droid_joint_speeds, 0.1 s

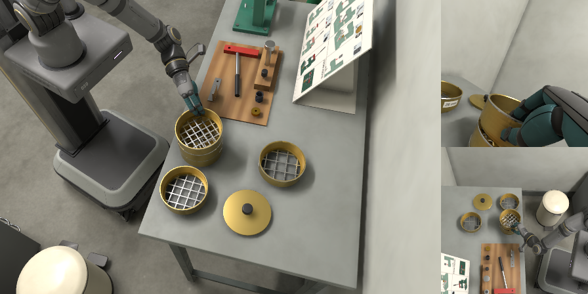R joints 8 38 33 116 64 -69 -12, 563 39 104, 60 -11 -79, 45 -77 45, 0, tips 13 34 105, 17 47 105, 3 43 106. Torso joints 524. Base. Camera 932 -412 882, -29 42 -86, 84 54 -2

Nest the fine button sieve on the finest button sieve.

[-0.08, 0.11, -0.05, 0.00, -0.08, -0.15, 0.09, 1.00, 0.000, 0.000, 0.000, 0.000, 0.000, 0.000, 0.000, 0.000, 0.000, 0.000, 0.000, 0.000, 0.00]
